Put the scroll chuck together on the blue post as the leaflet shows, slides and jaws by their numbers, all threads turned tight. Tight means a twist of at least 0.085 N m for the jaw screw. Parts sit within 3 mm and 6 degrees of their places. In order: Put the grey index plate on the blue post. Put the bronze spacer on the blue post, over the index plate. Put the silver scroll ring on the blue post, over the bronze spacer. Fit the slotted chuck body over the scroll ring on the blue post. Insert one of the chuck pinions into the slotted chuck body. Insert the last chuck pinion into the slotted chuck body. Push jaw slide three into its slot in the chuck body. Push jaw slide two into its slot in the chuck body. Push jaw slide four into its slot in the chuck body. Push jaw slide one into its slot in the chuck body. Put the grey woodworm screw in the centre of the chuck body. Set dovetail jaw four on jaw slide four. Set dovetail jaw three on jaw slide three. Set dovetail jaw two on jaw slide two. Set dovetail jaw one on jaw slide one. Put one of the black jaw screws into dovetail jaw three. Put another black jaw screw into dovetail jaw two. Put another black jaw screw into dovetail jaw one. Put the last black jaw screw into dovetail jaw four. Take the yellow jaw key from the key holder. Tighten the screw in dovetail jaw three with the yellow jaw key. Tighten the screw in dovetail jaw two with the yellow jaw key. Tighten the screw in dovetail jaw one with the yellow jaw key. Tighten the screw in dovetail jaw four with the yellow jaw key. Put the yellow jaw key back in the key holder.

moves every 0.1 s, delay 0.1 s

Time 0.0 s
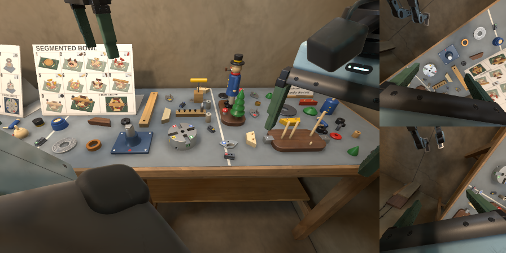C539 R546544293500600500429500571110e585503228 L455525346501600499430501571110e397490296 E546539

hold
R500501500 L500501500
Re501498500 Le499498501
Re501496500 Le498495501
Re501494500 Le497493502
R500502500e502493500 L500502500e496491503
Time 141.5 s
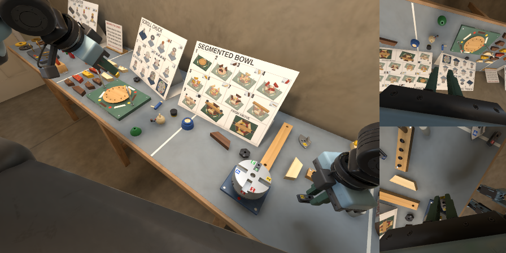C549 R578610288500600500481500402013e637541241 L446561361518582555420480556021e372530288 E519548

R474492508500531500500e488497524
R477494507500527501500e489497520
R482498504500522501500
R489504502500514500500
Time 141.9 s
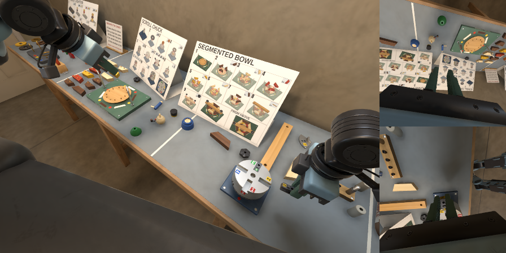C549 R568607290500600499443500418013e632540250 L446561361517582554420480556021e373530288 E519548

R495509502500506500500
R499508501
R500503500
hold
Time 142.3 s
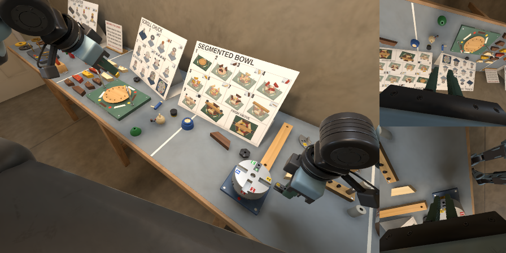C549 R567610291500600499439500421013e631542252 L446561361518582555420480556021e372530288 E519548

hold
hold
R500500500500501500500
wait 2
R499506500500499500500
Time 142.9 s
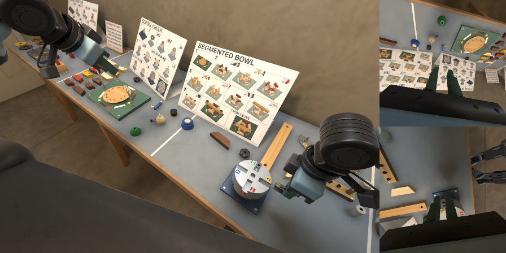C549 R567610291500600499438500421013e631542252 L446561361518582554420480556021e372530288 E519548

R498513500
R498513500
R499509500
hold
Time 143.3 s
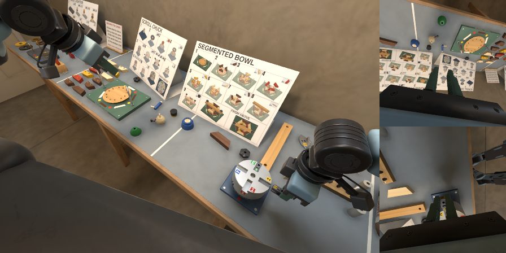C549 R566614291500600499439500421013e631544252 L446561361518582554420480556021e372530288 E519548

R500501500
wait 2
R499500501
R498500502
R497501502
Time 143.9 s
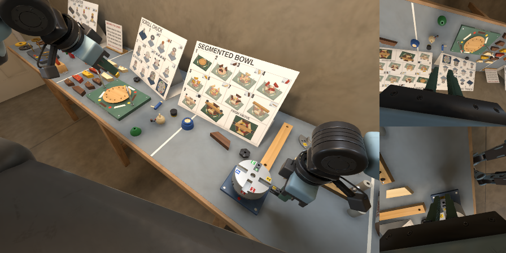C549 R566615291500600499439500421013e630545253 L446561361518582554420480556021e372530288 E519548

R498501502
R499501501
R499501501
R498501501
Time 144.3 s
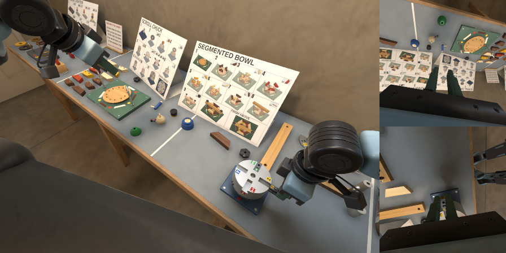C549 R565616292500600499439500421013e630545254 L446561361518582554420480556021e372530288 E519548

R497500502
R496500503
R495500504
R495500504
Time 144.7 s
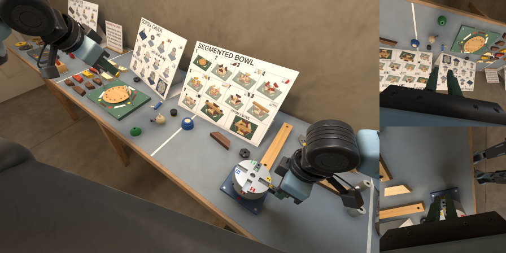C549 R564615293500600499439500421013e629545256 L446561361518582554420480556021e372530288 E519548

R496501504
R496501503
R496500503
R497500503
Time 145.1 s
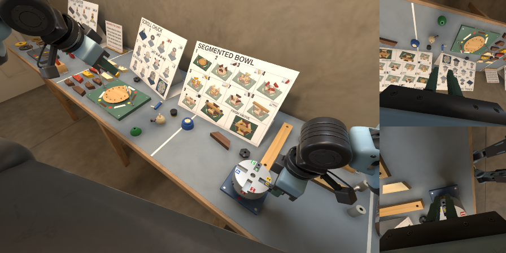C549 R561616294500600499439500421013e627545258 L446561361518582554420480556021e372530288 E519548

hold
hold
hold
R500501500501500500510
R500501500500500500508
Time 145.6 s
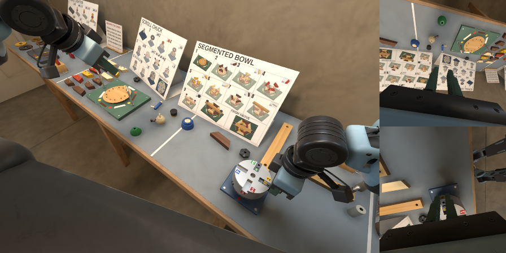C549 R561616295500600500439500421013e627545258 L446561361518582555420480556021e372530288 E519548

hold
hold
hold
hold
R507500496
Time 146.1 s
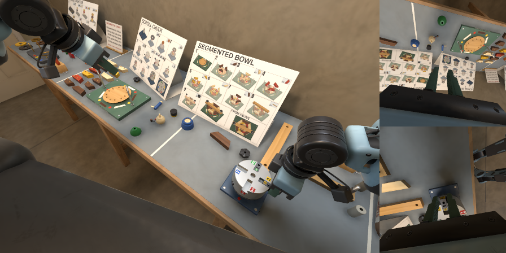C549 R561616295500600499439500421021e627545258 L446561361518582554420480556021e372530288 E519548

R513500494
R512500501
R506500509e500496500
R499500511
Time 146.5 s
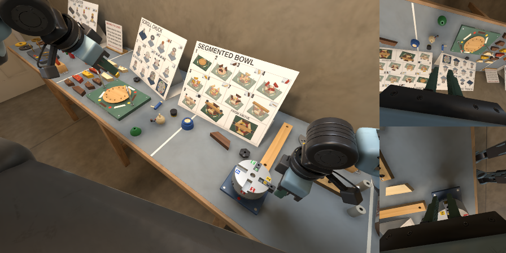C549 R565616295500600499439499421021e629545255 L446561361518582555420480556021e372530288 E519548

R494499509
R493500506
R495500504
R498500502
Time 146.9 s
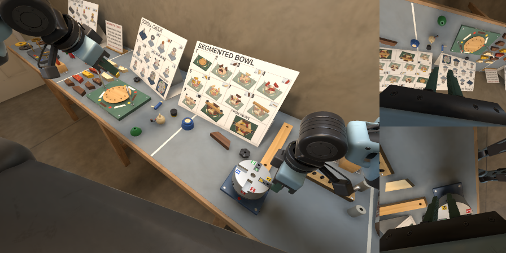C549 R563616298500600499439499421021e627545258 L446561361518582554420480556021e372530288 E519548

R499500501501500500500
R499500501
hold
R500498501
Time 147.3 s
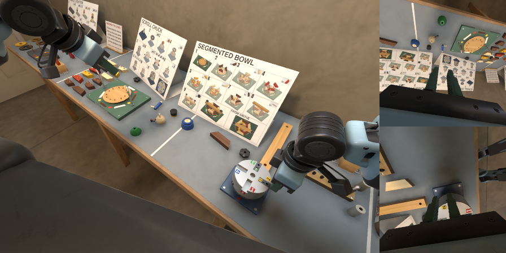C549 R563616298500600500439500421021e626545258 L446561361518582555420480556021e372530288 E519548

R503487499
R508478498500503500500
R518481504500515500500
R528491512500527500509
